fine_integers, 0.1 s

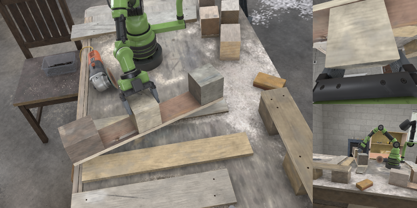R 433 -17 163, 53 17 -83, -33 94 -1, 89. Camera 1136 49 921, -68 -2 -74, 11 99 -13
43305,-1693,16260,-4320,25239,1099,8892

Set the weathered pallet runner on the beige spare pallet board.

49170,-315,16918,-3081,25406,792,7901
